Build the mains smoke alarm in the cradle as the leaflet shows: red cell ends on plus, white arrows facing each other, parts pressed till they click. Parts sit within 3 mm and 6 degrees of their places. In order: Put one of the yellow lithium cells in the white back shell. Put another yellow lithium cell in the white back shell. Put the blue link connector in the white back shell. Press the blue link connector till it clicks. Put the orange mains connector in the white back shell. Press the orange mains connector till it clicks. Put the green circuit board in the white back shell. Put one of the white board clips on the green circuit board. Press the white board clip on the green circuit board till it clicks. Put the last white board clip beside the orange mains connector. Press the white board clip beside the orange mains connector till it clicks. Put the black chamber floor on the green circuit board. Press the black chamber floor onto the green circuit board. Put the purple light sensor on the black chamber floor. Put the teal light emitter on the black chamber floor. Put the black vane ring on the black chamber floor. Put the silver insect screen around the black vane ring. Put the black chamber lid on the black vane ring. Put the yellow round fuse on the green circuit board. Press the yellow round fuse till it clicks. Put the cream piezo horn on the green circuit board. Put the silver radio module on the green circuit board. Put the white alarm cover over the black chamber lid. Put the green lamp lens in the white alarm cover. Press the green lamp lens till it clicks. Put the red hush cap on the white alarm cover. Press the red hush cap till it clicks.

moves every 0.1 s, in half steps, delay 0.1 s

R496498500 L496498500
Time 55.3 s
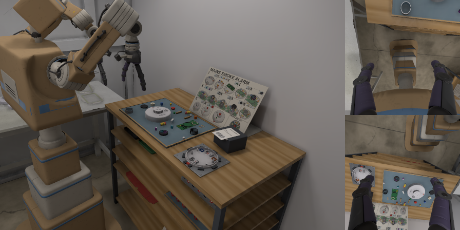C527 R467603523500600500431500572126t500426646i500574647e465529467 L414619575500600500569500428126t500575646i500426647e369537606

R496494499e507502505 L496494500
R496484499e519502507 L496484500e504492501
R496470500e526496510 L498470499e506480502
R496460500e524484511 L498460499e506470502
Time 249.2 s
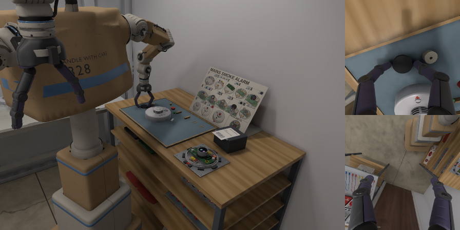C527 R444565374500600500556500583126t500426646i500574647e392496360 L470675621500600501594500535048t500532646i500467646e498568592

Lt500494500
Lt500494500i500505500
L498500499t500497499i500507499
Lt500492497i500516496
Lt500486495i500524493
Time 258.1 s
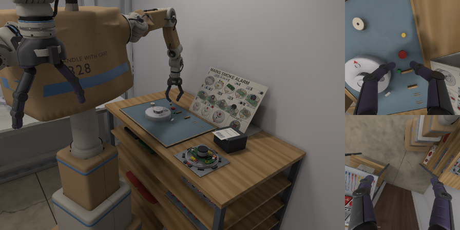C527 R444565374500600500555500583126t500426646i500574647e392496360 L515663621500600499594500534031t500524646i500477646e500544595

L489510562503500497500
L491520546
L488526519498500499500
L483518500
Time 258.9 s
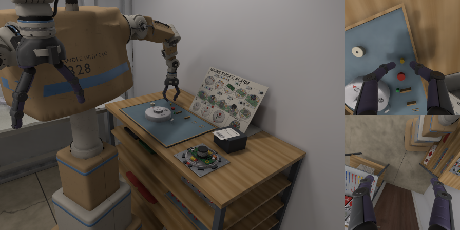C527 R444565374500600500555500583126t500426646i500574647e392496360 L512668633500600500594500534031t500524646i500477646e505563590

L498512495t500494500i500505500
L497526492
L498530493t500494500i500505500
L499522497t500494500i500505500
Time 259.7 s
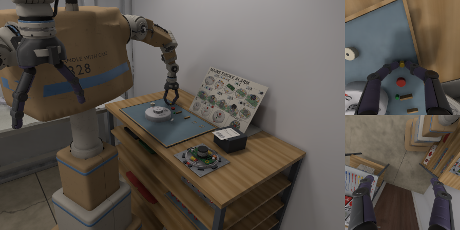C527 R444565374500600500555500583126t500426646i500574647e392496360 L512675632500600500594500534011t500513646i500485647e501570589

Lt500497498i500505498
Lt500495496i500510495
Lt500492495i500514493
Li500512495
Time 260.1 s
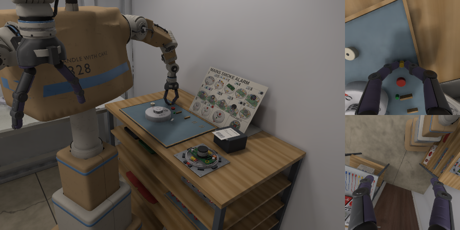C527 R444565374500600500555500583126t500426646i500574647e392496360 L512675632500600500594500534008t500511646i500487646e501570589

L497496497
hold
hold
hold
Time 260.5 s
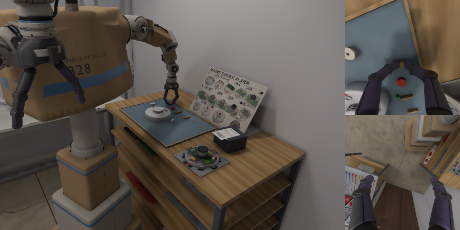C527 R444565374500600500555500583126t500426646i500574647e392496360 L512675632500600500594500534007t500511646i500487646e502570589

L497470501e515458506
L501444498e524414509
L504444472500498500500
L507456441
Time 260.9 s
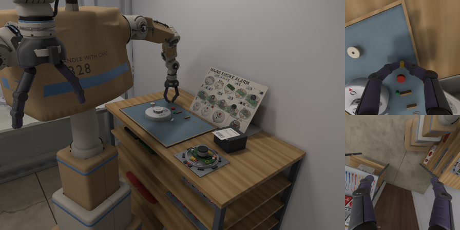C527 R444565374500600500555500583126t500426646i500574647e392496360 L513668632501600501594499534007t500511646i500487646e506554591

Re504500501 L514470407e489408511
L522476384499502504500
L528484380
L530488377
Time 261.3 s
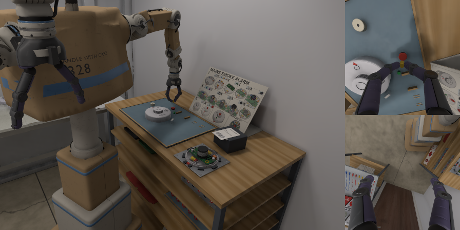C527 R444565374500600500556500583126t500426646i500574647e392496360 L516662615501600500594499535007t500511646i500487646e504540593

L529490378
L528492380
L528492380
L527492378
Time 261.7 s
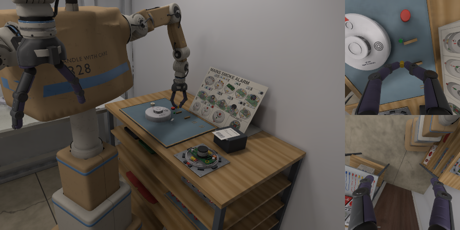C527 R444565374500600500555500583126t500426646i500574647e392496360 L524661585500600500594500535007t500511646i500487646e505539592

L527490378
L526490380500498500500
L528492382
L528492380
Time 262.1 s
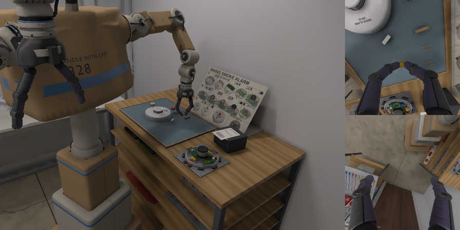C527 R444565374500600500555500583126t500426646i500574647e392496360 L530659562500600500593500536007t500511646i500487646e509546589

L526492381
L526492381e556562431
L526492380e559554418
L530490377
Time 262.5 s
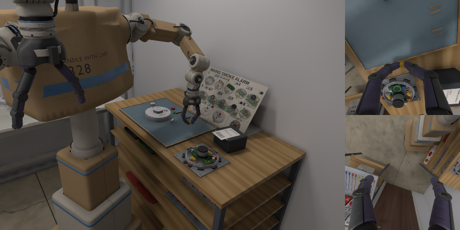C527 R444565374500600500555500583126t500426646i500574647e392496360 L536658536500600500593500536007t500511646i500487646e519560579

L526492381e554534396
L525490377500498500500e556508386
L526490380e552486381
L526492380e542478373
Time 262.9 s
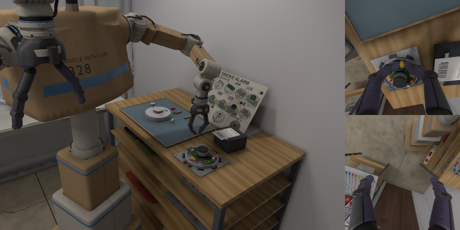C527 R444565374500600500555500583126t500426646i500574647e391496360 L544657506499600500593501537007t500511646i500487646e534566550

L526498386e527486373
L524506391e511498380
L515524427
L507538460
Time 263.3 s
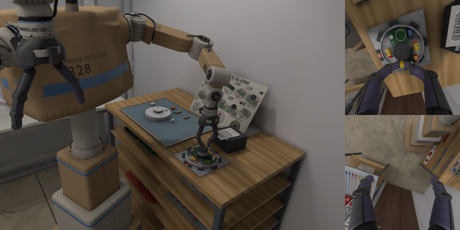C527 R444565374500600500555500583126t500426646i500574647e391496360 L550657485499600500593501537007t500511646i500487646e538564531

L501550487
L498550499
L499530504
L499508502
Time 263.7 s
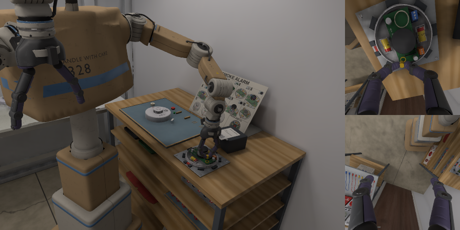C527 R444565374500600500555500583126t500426646i500574647e391496360 L551668479499600500593501537007t500511646i500487646e536570522

hold
hold
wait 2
L499496504
hold
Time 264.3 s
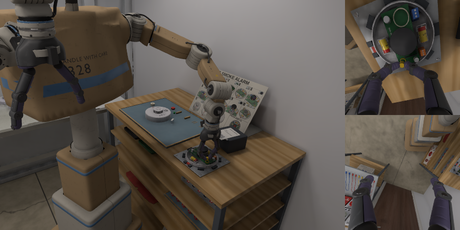C527 R444565374500600500555500583126t500426646i500574647e391496360 L551669479500600500593500537007t500511646i500487646e536570523

hold
hold
L499500502
L499502502
L499504502
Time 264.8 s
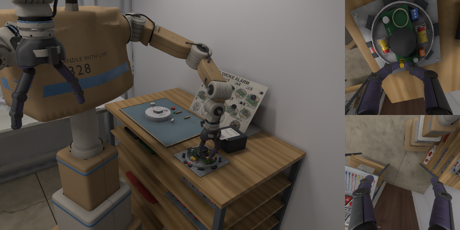C527 R444565374500600500555500583126t500426646i500574647e391496360 L551669480500600500593500537007t500511646i500487646e536570523

L499506502
L497508501
L497508501
L499508502
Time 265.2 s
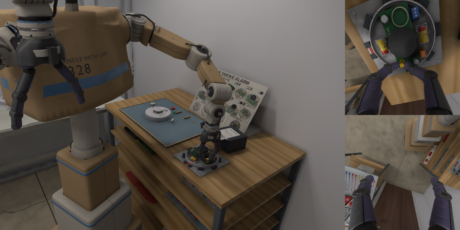C527 R444565374500600500555500583126t500426646i500574647e391496360 L551671480500600500593500537007t500511646i500487646e535571522

L497508501
L497496501
hold
hold
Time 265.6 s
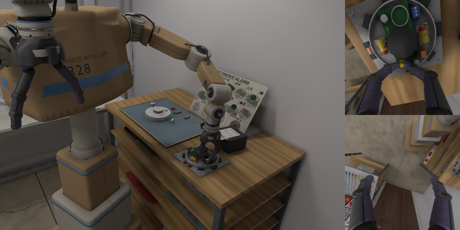C527 R444565374500600500555500583126t500426646i500574647e391496360 L551672480500600500593500537007t500511645i500487646e535572522

hold
hold
hold
Lt500494498i500509496
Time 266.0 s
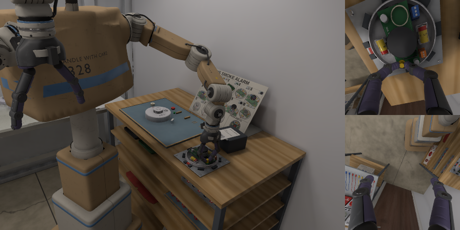C527 R444565374500600500555500583126t500426646i500574647e391496360 L551672480500600500593500537007t500511645i500487646e535572522

Lt500498499i500503499
Lt500501500i500499500
Lt500503500i500497500
Lt500503500i500497500
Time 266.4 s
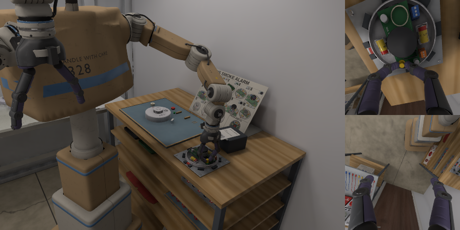C527 R444565374500600500555500583126t500426646i500574647e391496360 L551672480500600500593500537011t500513646i500486646e535572522

hold
Lt500503500
Lt500503500
L497494503
L495482502i500499500
L496470500501500498500
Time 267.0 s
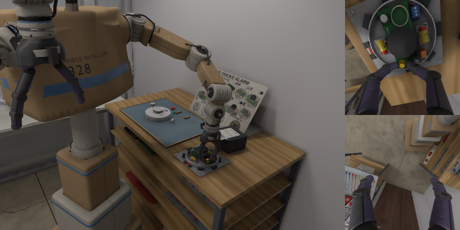C527 R444565374500600500555500583126t500426646i500574647e391496360 L551672480500600500593500537017t500517646i500484646e535572522

L497476501
hold
hold
hold
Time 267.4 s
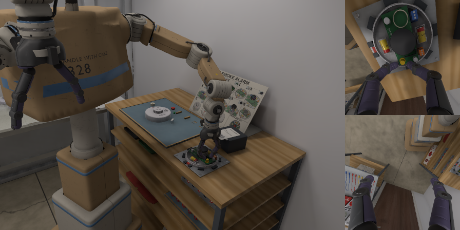C527 R444565374500600500555500583126t500426646i500574647e391496360 L551668480501600500593499537018t500517646i500483646e536570523

L498500499t500496500i500504500
hold
L497500501t500496500i500504500
L497500501t500496500i500504500
L497502501t500496500i500504500
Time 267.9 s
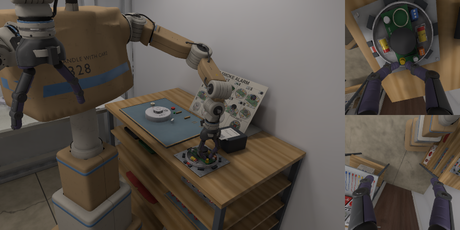C527 R444565374500600500555500583126t500426646i500574647e391496360 L551668479500600500593499537010t500513646i500487646e536570523

L497504501t500496500i500504500
L497508501t500496500i500504500
L497510501t500501500i500504500
L497512503t500496498i500508497
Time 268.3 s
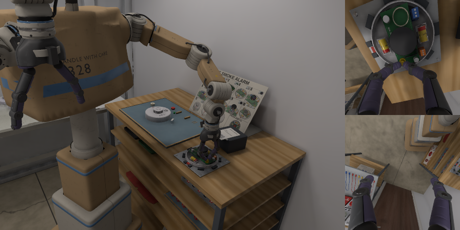C527 R444565374500600500555500583126t500426646i500574647e391496360 L551670479501600500593499537002t500509646i500490646e535571522

L497514503t500495498
Li500506497
hold
L497502503
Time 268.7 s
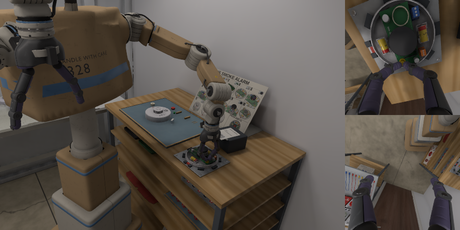C527 R444565374500600500555500583126t500426646i500574647e391496360 L551670479501600500593499537001t500509645i500491646e535571522

L497494503
L497494503
Li500506498
Li500507498
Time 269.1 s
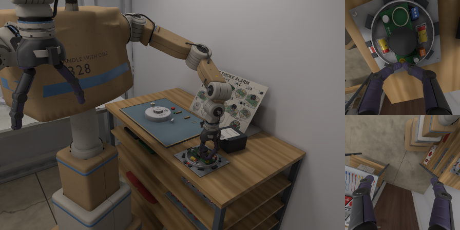C527 R444566374500600500555500583126t500426646i500574647e391496360 L551669479501600500593499537000t500507645i500492645e535571522

L497498501t500496498i500508497
hold
Lt500503500i500500499
Lt500516502i500486501
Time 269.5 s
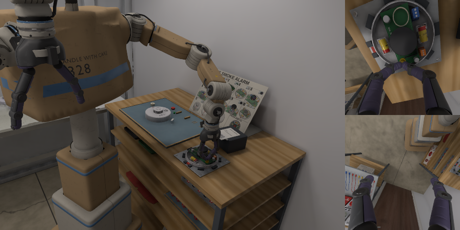C527 R444565374500600500555500583126t500426646i500574647e391496360 L551669479500600500593499537000t500506644i500493645e535571522

Lt500524502i500477502
Lt500521501i500478502
hold
Lt500507500i500494500
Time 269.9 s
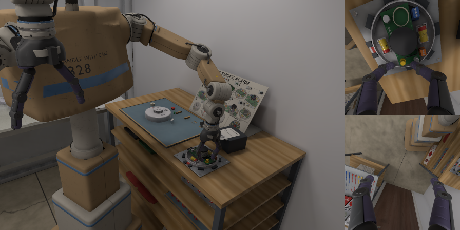C527 R444565374500600500555500583126t500426646i500574647e391496360 L551670479500600500593500537041t500528645i500471647e535571522

Lt500506501
L501494503t500505501
L499486504t500503501
L497476503t500501500
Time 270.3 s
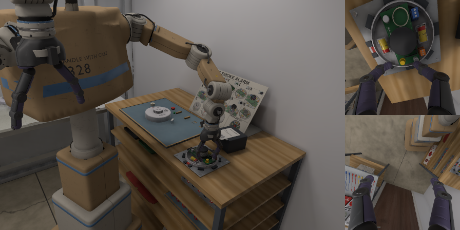C527 R444565374500600500555500583126t500426646i500574647e391496360 L551669479501600500593499537049t500534646i500468647e535571522

L497472501t500499500
L497476501t500498500
L497484501
hold
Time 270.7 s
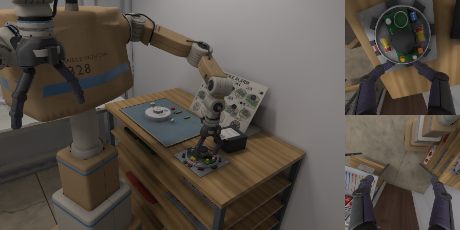C527 R444565374500600500555500583126t500426646i500574647e391496360 L551664479501600500593499537048t500533646i500468647e536568524

hold
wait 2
L497496501e495516496
Le491526501
Le491528501
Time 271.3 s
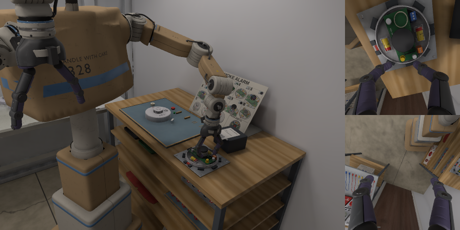C527 R444565374500600500555500583126t500426646i500574647e391496360 L551664479500600500593499537047t500532646i500468647e536569524

hold
Le495512496
hold
hold
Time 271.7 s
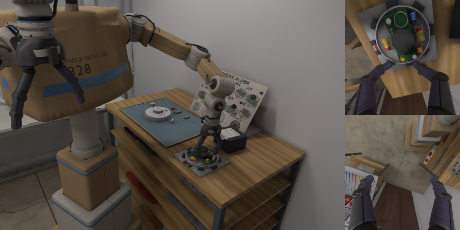C527 R444565374500600500555500583126t500426646i500574647e391496360 L551664479500600500593500537047t500532646i500468647e535574525

hold
L498476506
L494456517e513470516
L483460551e515462551
